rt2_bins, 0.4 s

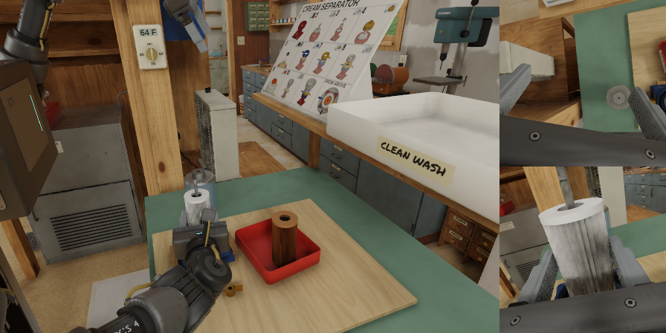R 455 -201 129, 19 98 1, 98 -19 0, 56. L 562 25 505, 49 15 -86, -33 -88 -34, 110. Base. Camera 351 -792 521, 34 84 -42, 92 -38 -3

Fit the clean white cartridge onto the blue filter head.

0 128 128 128 128 128 128 70 128 128 128 128 128 128 0 128 128 128
